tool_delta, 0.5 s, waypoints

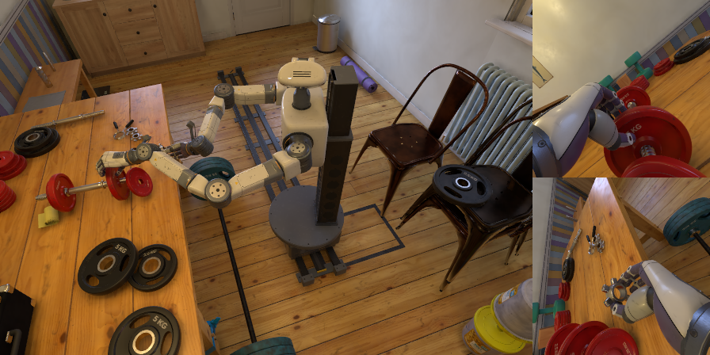R -524 938 1033, -97 11 -21, -11 57 81, 39, tips 15 26 124, 21 77 125, 4 84 125, -12 76 122, -28 78 109. L -698 879 866, -60 80 -5, 80 60 4, 35, tips 15 -10 125, 21 -63 124, 4 -58 125, -13 -57 121, -28 -60 109. Base. Camera 1806, -4 74 67, 100 6 0

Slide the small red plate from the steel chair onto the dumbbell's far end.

R500500500500500500485t502532487i498487497m502479495r500500500l500500500 L500517507485503500509t500502500i500495500m500491500r500491500l500491500 B500500500
